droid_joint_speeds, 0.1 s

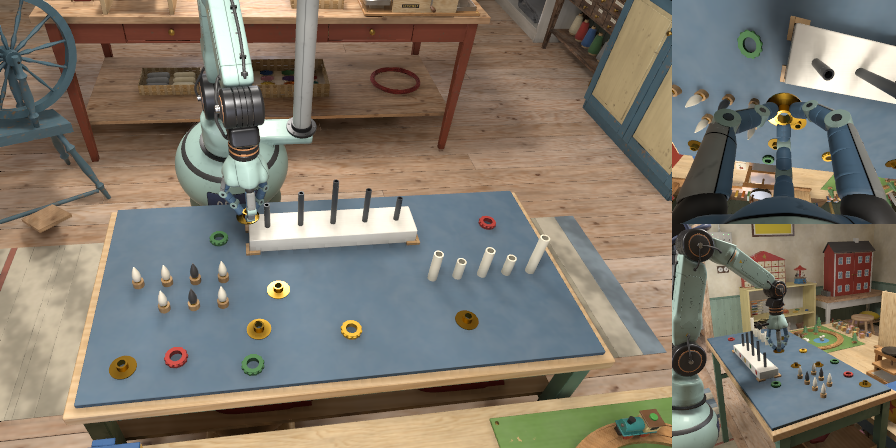R joints -8 -5 120 -3 52 -61, 345 44 149, 2 -1 -100, 34 94 0, 16, tips 0 -16 146, 14 8 146, -14 8 146. Torso joints 162. Base. Camera 1187 59 913, -71 15 -69, 15 99 6

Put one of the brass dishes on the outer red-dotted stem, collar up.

[-0.41, -0.14, 0.18, -0.14, -0.05, 1.00, 0.99, 0.000, 0.000, 0.000, 0.000, 0.000, 0.000, 0.000, 0.000, 0.000, 0.000, 0.000, 0.000, 0.00]
